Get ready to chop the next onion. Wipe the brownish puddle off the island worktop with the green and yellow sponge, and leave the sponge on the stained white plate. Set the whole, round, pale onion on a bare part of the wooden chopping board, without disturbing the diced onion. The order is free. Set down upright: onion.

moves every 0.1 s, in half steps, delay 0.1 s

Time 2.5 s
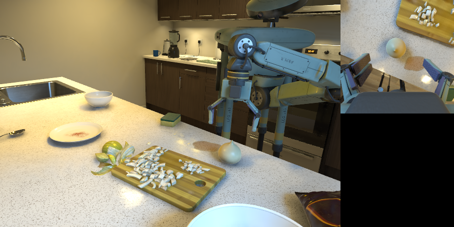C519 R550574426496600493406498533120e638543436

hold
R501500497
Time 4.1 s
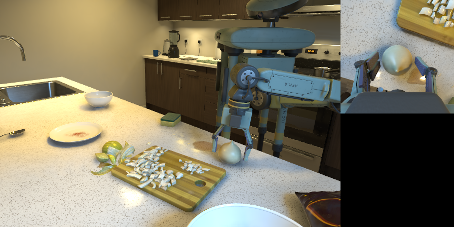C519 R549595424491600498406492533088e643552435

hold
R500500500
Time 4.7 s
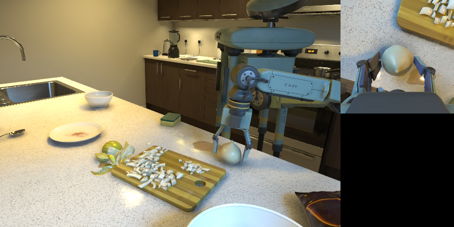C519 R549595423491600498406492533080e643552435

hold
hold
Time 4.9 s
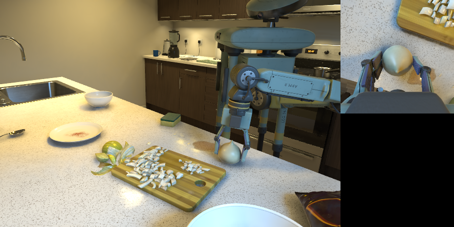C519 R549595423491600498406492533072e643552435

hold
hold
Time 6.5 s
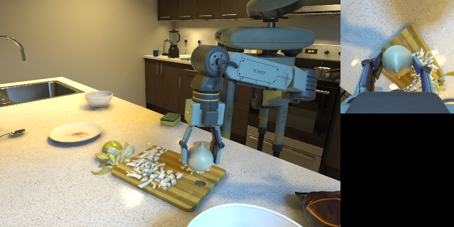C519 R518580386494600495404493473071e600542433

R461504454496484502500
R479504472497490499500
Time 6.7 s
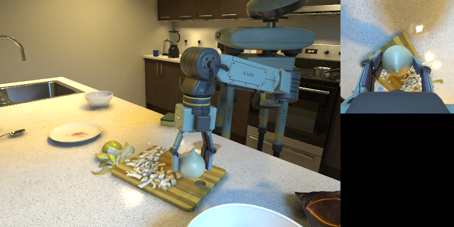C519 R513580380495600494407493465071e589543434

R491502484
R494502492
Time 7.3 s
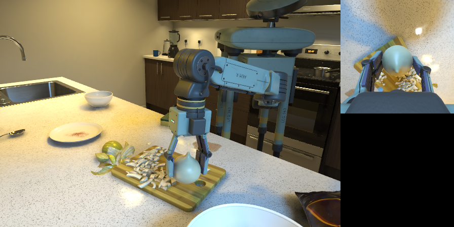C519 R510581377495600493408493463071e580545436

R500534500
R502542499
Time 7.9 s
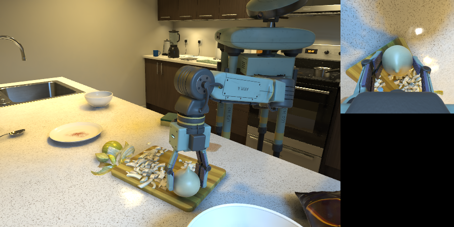C519 R510591377495600493408493462071e585549434

R500506500500500500515
hold
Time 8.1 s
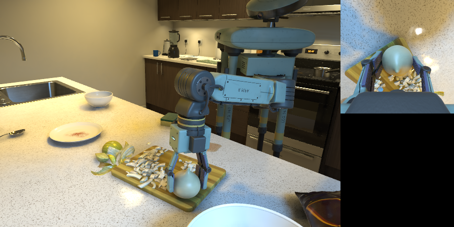C519 R511592377495600493408493462071e585549433

hold
hold
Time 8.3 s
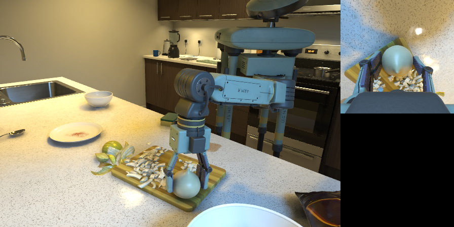C519 R511592377495600493408493462081e585549433

hold
hold
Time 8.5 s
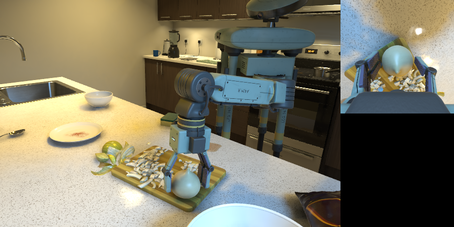C519 R511592377495600493408493462087e586549433

hold
hold
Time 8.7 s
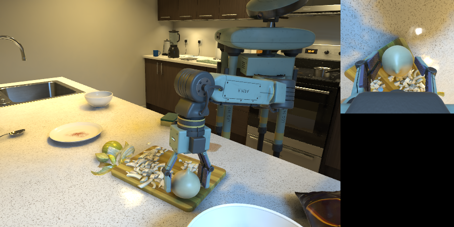C519 R511592377495600493408493462087e586549433

hold
R501480502
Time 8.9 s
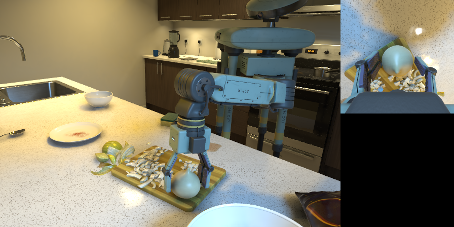C519 R511592377495600493408493462087e586549433

R502456504
R502434505497504499500
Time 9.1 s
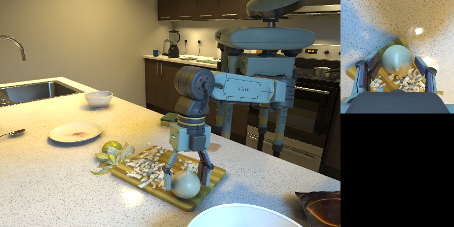C519 R511589377495600493408493462087e585549433

R504426509495508498500
R504430524493510499500
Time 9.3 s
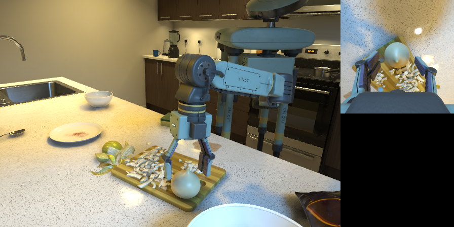C519 R511582378495600492407492464087e584546435

R503442545493512499500
R499466571493514499500
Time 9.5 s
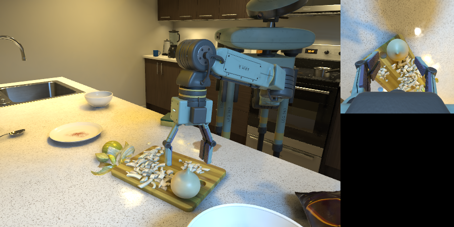C519 R511574381495599489406492468087e585542436

R496490592493514499500
R497504605492514497500
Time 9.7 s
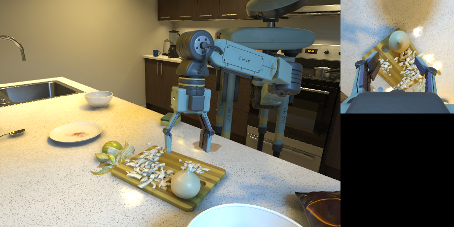C519 R511572390495599487404491473087e590538436

R496506607492516497500
R495508610495516498500e532496498
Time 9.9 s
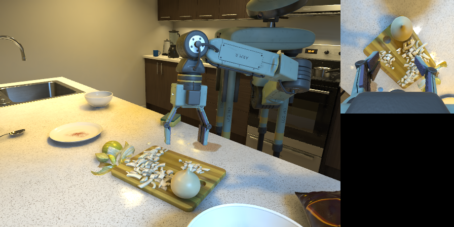C519 R511572401495598483403491478087e597536436

R496508607495516498500e522508495
R497508605493514499500e512504497
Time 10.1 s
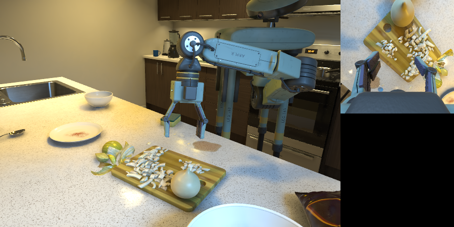C519 R511573413494598481402491485087e601535436

R494508608493516499500
R494506608493516499500
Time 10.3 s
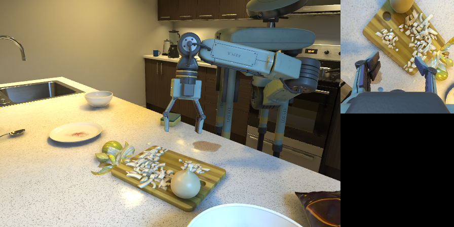C519 R511574424493597478401491490087e602535435

R494506608495516498500e483500501
R495508605494514496500e472514495
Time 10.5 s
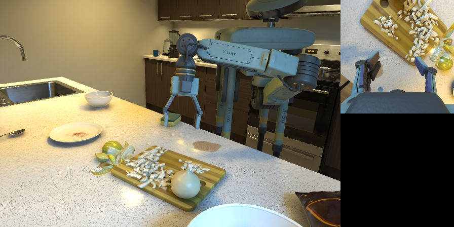C519 R510574435492596475400491497087e603533436

R493508606492516497503e466504502
R493506606493516499500e466488511
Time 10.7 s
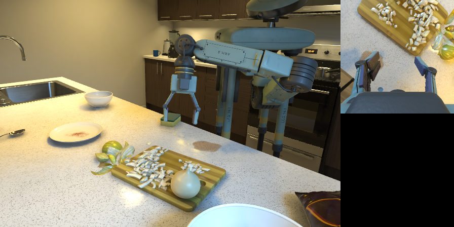C519 R510575447492596472400492502087e600535436

R495506610493516499500e462480517
R494506608493516499500
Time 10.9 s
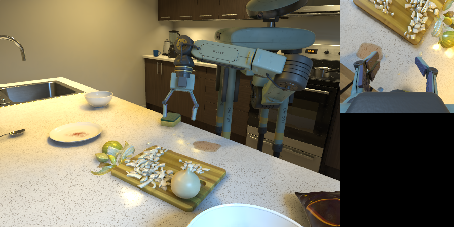C519 R509576458490595470401493509089e596533437

R495506605492516497500e447482524
R496506607492514497500e430504519
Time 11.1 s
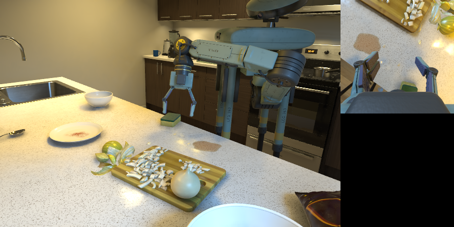C519 R509576470489594467401494515090e592531439

R494506608493516499500e423506524
R494508604493516499500e430492534
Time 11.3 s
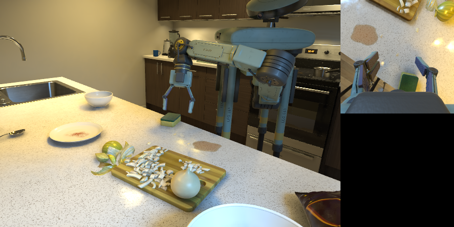C519 R509577482488593465402495520090e584530442

R495506605492514497500
R496506607492514497500
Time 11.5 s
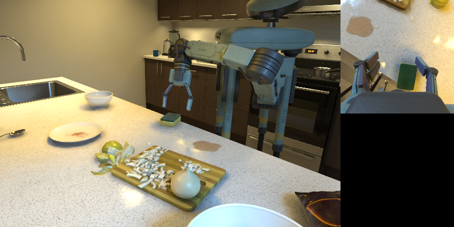C519 R508578493486592462404496526090e577530446

R494506604493516499500e418506551
R497506589496514500500e423518544
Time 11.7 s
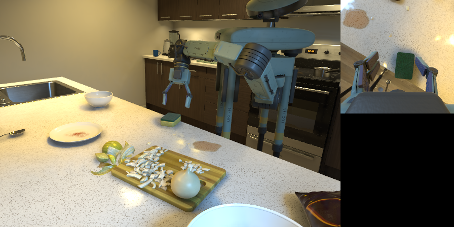C519 R508578504485590460405498531090e569527452

R497506570497510499500
R497502547497506499500
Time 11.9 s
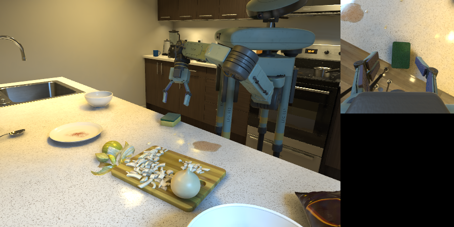C519 R507579513483590459407499536090e560529457

R498500529497504499500
R500500513
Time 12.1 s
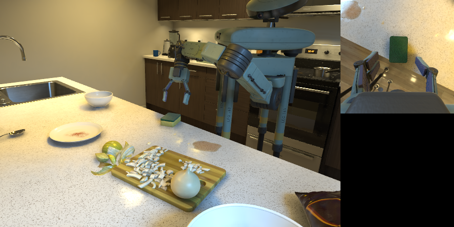C519 R507579518483589458407500538090e557528461

R501502506500502500500
hold
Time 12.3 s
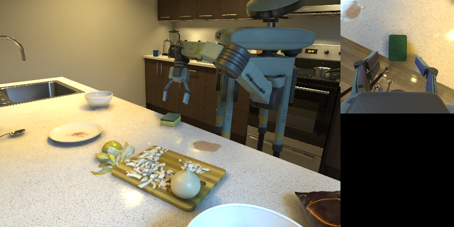C519 R507579519483589458408500538090e555527463

hold
hold
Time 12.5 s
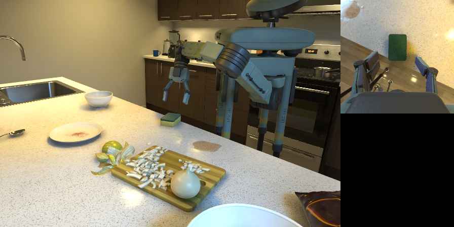C519 R507579519482589458408500539090e555527463

R497516493500500500497
R493534485500502500492
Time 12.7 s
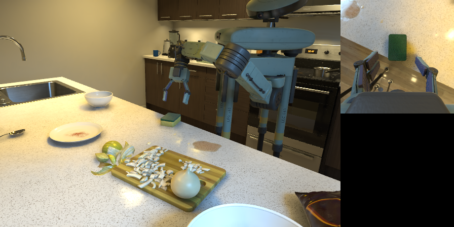C519 R507579519482589458408500539090e555527463

R492550477
R490558474500502500492
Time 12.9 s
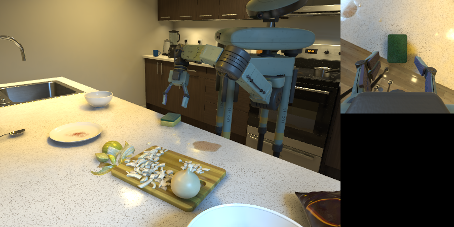C519 R506584517482589458408500540083e555529461

R491554476
R491542480
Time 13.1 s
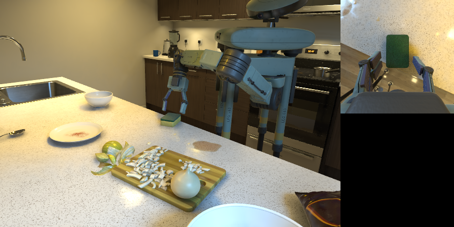C519 R505591514482589458408500540078e555532459

R494528487
R497518493
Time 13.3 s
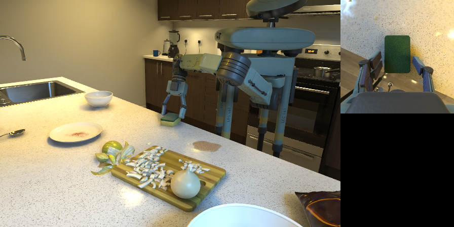C519 R504595513482589458408500540078e555534457

R498510495
hold
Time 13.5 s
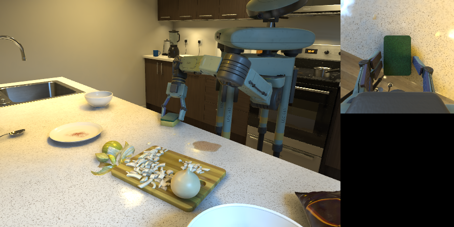C519 R504596512482589458408500540078e555535457

hold
R500500500500500500465
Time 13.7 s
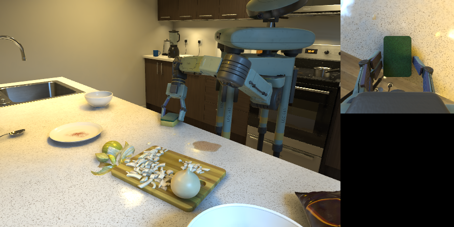C519 R504596512482589458408500540078e555535457

hold
hold
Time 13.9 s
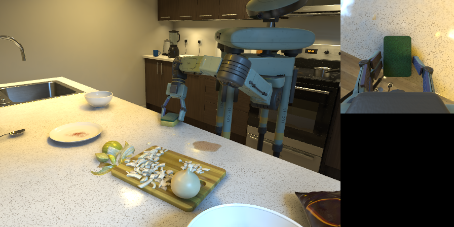C519 R504596512482589458408500540077e555535456

hold
hold
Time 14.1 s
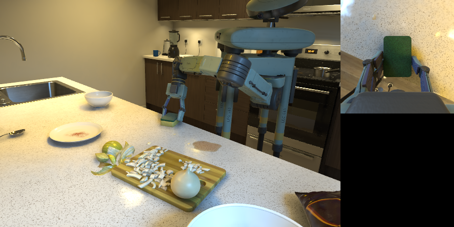C519 R504596512482589458408500540064e555535456

hold
R500502500
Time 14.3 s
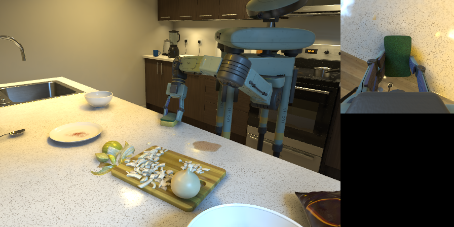C519 R504596512482589458408500540052e556535457

hold
hold
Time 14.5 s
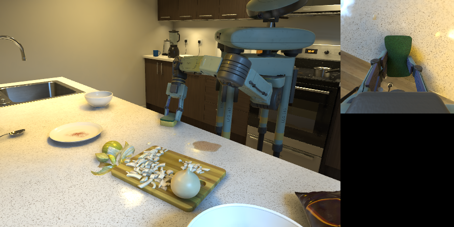C519 R504596512482589458408500540045e556535457

hold
R500480500502502499500
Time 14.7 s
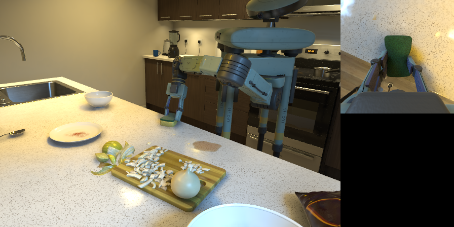C519 R504596512482589458408500540045e555535457

R503458497
R511444482500504500500
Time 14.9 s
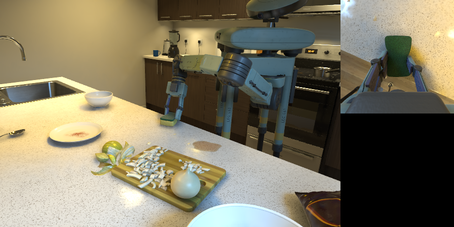C519 R504593512482589459409500541045e556534456

R525446462500506500500e548490470
R542466437500506500500e568504447
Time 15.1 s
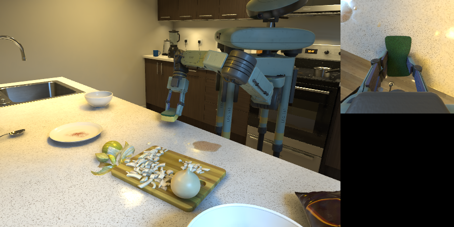C519 R506587509481589459409500542045e559532455

R557490417500506500500e588518433
R564502409498506501500e603526431
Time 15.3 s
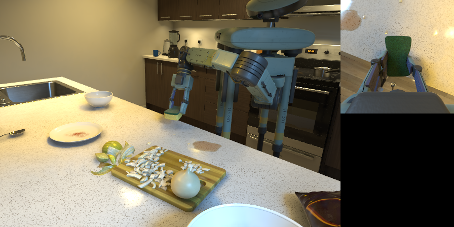C519 R511584502480589460411500545045e566533450

R564504409500508500500e609538435
R565504407499508498500
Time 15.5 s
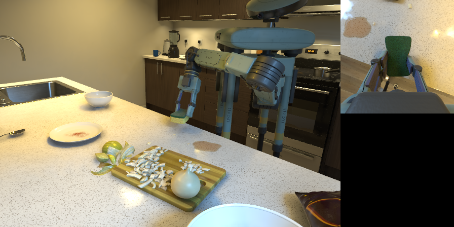C519 R518585492478589460412499547045e577535442

R563504407499506498500e629526459
R563504407499506498500e644516474
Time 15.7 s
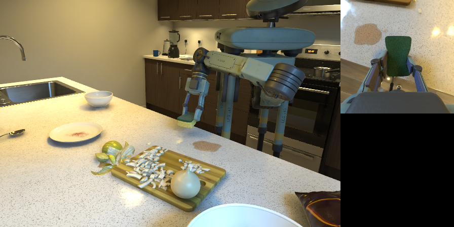C519 R524585482477589461413499550045e589540435

R565502407499506498500e644526483
R564504409499506498500e647520499
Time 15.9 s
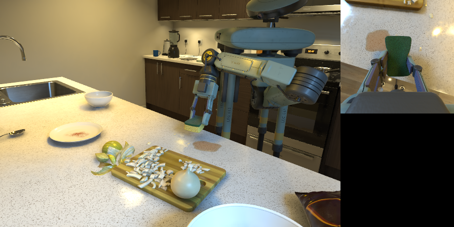C519 R531585472476589462415500552045e605542432

R563504407498506501500e643530510
R564502409498508501500e633534523
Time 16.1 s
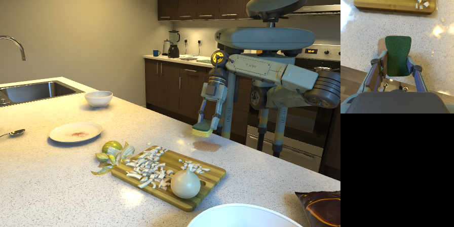C519 R538586462476589462416500554045e621545431

R562502410500508500500e629530533
R554502421499506498500
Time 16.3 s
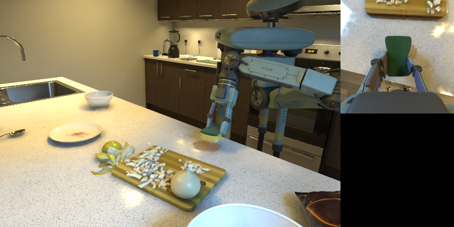C519 R545586452474589463418499557045e636549433

R546502433499504498500
R530502455
